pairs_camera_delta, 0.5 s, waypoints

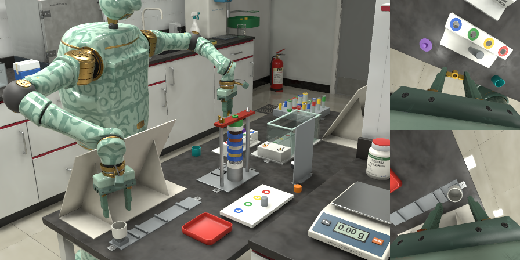R -228 233 1337, 2 93 36, -83 22 -51, 59. L 148 -77 2078, 4 94 34, -49 32 -81, 39. Base. Camera 794, -3 -94 -35

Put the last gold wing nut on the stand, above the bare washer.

R: position x=+0 y=+0 z=+0 | L: position x=+9 y=-54 z=-193 rotation rx=+0.9 ry=+11.1 rz=+4.4 grip=-39
